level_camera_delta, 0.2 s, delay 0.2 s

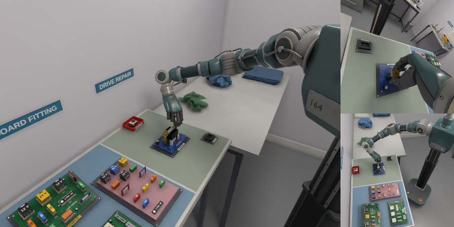R 31 580 852, 0 100 0, 43 0 -90, 22, tips 15 31 124, 24 68 126, 6 68 125, -10 40 66, -21 40 59. Base. Camera 681, 0 53 85, 100 -1 0

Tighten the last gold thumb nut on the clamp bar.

R500500499500502500481t502518494i499490498m500491497r500500497l501500497
